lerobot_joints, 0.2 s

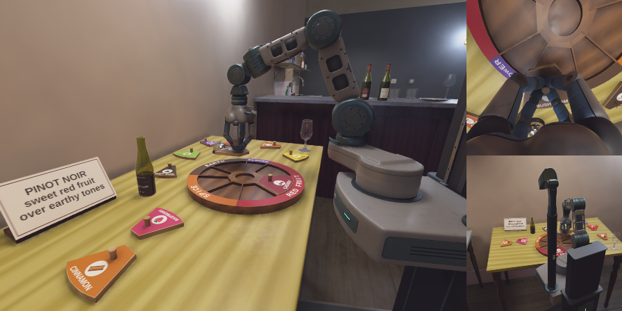R joints 70 -56 16 105 1 59 -6, 478 -251 103, 0 -1 -100, 99 -16 0, 7, tips 0 -10 157, 13 0 157, 0 16 157, -12 0 157. Torso joints 579. Base. Camera 374 599 342, 14 -94 -31, -99 -15 0
{"j1.pos": 70.1, "j2.pos": -56.1, "j3.pos": 16.5, "j4.pos": 104.6, "j5.pos": 1.1, "j6.pos": 58.8, "j7.pos": -6.0, "grip.pos": 4, "thumb_x.pos": 0.0, "thumb_y.pos": -10.0, "thumb_z.pos": 156.5, "index_x.pos": 13.4, "index_y.pos": 0.0, "index_z.pos": 156.6, "middle_x.pos": 0.0, "middle_y.pos": 16.1, "middle_z.pos": 156.6, "ring_x.pos": -12.1, "ring_y.pos": 0.0, "ring_z.pos": 157.0, "t1.pos": 578.6, "forward.pos": 0.0, "left.pos": 0.0, "turn_left.pos": 0.0}

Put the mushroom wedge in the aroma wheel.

{"j1.pos": 66.4, "j2.pos": -56.0, "j3.pos": 16.4, "j4.pos": 107.7, "j5.pos": 0.5, "j6.pos": 55.8, "j7.pos": 13.9, "grip.pos": 0, "thumb_x.pos": 0.0, "thumb_y.pos": 2.1, "thumb_z.pos": 149.8, "index_x.pos": -4.9, "index_y.pos": 0.0, "index_z.pos": 145.9, "middle_x.pos": 0.0, "middle_y.pos": -3.7, "middle_z.pos": 145.3, "ring_x.pos": 7.6, "ring_y.pos": 0.0, "ring_z.pos": 145.1, "t1.pos": 578.5, "forward.pos": 0.1, "left.pos": 0.0, "turn_left.pos": 0.0}
